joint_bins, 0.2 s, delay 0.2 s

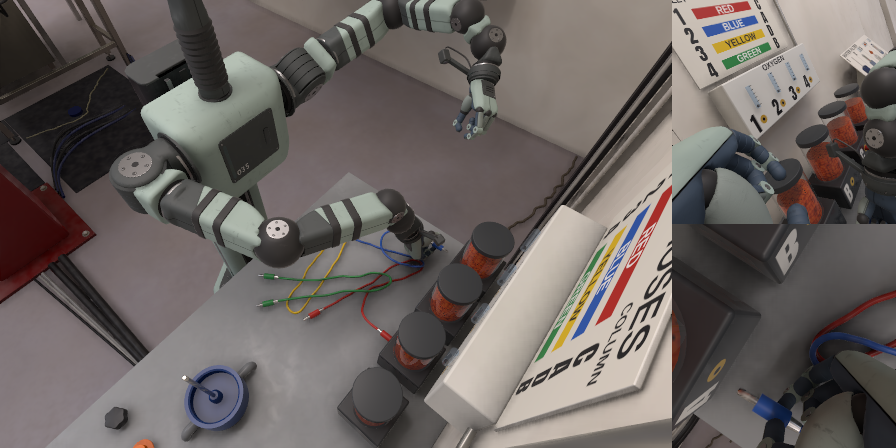R joints 87 -10 85 63 58 9 87, 531 200 36, 35 83 -43, -2 -46 -89, 2, tips 15 28 90, 15 48 92, 6 38 52, -9 37 47. L joints 151 77 46 97 44 -47 -74, 467 303 284, -2 -53 -85, -76 57 -33, 14, tips 14 -21 90, 14 -58 92, 6 -36 63, -8 -34 55. Torso joints 730. Base. Camera 675 -316 861, -38 40 -83, 75 66 -3

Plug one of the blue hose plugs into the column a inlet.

128 127 128 126 127 127 127 0 128 126 130 127 130 130 128 128 128 128 128 128 128 128 128 128 128 128 128 44 128 128 128 128 128 128 128 128 128 128 128 128 128 128 128 128
